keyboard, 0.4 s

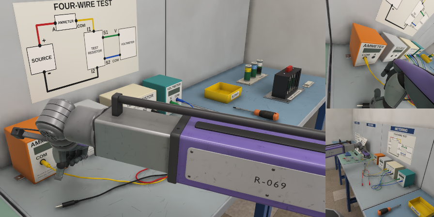R -255 450 636, -16 99 -2, 0 2 100, 18, tips 16 22 105, 17 74 105, 6 36 87, -9 31 78, -18 32 70. Base. Camera 532, 0 40 92, 100 0 0

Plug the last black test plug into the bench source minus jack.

> d22 f26 s20 k1 q19
